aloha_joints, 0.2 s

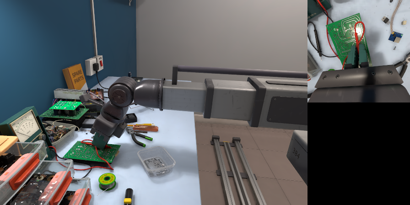R joints 1 84 84 -2 -64 6, 698 -14 40, 44 -4 -90, -10 -100 0, 7. Torso joints 484. Camera 464 497 378, 14 -92 -36, -99 -16 2
[0.010, 0.084, 0.084, -0.043, -1.119, 0.099, 0.07, 0.484]

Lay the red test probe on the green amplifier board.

[0.010, 0.084, 0.084, -0.043, -1.119, 0.099, 0.17, 0.484]
